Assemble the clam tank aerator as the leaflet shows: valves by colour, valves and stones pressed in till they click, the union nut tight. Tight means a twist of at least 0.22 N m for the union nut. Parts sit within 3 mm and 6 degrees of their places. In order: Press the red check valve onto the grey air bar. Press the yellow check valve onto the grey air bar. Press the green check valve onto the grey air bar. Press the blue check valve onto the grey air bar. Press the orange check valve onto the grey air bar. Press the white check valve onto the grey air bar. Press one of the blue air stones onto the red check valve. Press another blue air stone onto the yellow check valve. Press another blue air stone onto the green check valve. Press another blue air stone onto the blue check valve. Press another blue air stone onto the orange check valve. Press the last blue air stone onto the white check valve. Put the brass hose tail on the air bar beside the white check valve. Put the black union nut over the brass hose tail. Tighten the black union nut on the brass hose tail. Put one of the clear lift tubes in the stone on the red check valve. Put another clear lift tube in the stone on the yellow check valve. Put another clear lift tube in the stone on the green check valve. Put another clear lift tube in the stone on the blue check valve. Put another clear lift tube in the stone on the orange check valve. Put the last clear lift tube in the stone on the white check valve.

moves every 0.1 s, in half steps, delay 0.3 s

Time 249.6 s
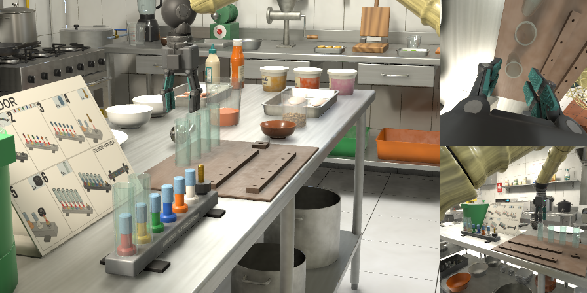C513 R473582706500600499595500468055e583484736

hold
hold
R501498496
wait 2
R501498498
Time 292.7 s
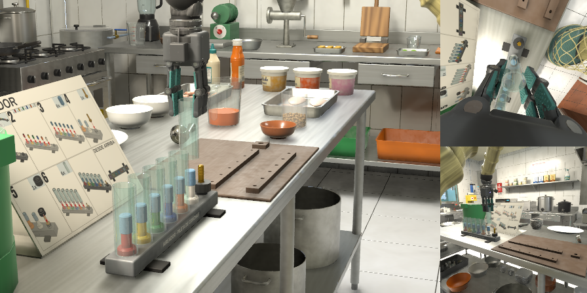C513 R483565611500600500595500468037e568459681

hold
R502516497
R502534497
R501550498
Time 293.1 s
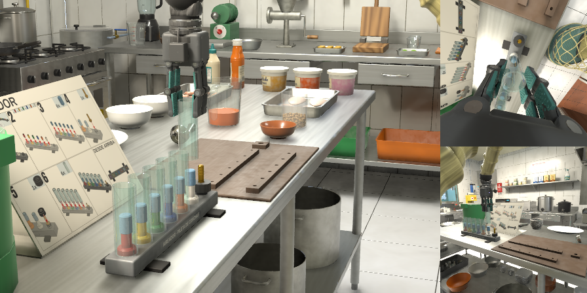C513 R483565611500600500595500468037e568459680

R501558498
R503556499
R502550501e479522498
R500538500500500500500
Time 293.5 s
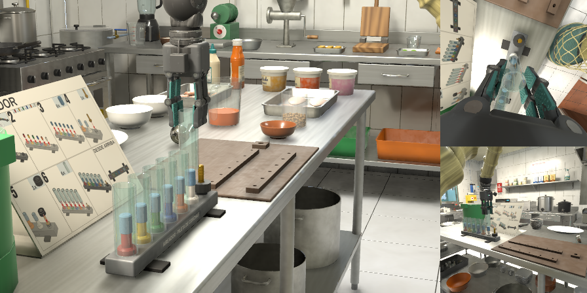C513 R483572610500600500595500468037e566461679

R500528500
R501522498
R501518498
R500518500
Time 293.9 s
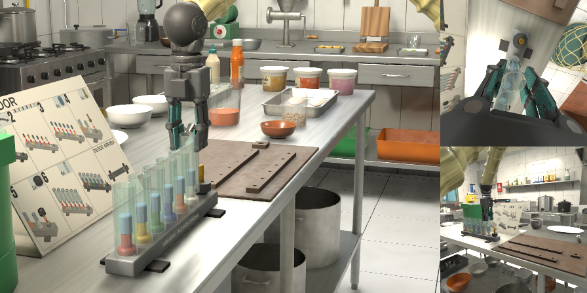C513 R483583610500600500595500468037e562465678

R500516500
R500508500
hold
R500506500
